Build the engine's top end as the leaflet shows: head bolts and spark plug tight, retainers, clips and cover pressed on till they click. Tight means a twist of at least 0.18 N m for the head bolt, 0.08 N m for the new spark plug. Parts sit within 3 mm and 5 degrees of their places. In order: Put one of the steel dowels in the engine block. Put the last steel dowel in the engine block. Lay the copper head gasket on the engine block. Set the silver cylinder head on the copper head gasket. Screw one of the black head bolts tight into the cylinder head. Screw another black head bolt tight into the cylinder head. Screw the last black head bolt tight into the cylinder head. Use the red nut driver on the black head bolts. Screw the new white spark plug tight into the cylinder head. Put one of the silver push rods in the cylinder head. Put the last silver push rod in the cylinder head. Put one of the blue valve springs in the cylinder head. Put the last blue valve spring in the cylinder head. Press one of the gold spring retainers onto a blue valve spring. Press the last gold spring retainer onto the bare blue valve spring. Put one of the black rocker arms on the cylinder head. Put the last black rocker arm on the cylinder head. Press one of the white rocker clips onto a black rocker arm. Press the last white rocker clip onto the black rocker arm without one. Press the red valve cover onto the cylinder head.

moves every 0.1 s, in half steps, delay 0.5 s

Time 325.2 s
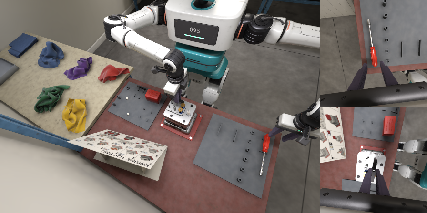C561 R501663342500600500549500587013e443590391 L613690297500600500410500544044e659614356

R500508500
R500508500
R500510500
R500510500
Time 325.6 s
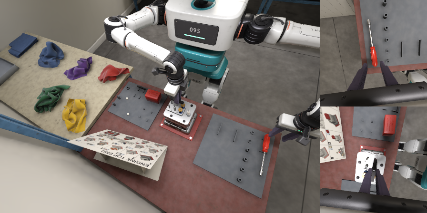C561 R501665342500600500549500587013e443591391 L613690297500600500410500544044e659614356

hold
hold
R500502500500500500514
R500502500500500500507
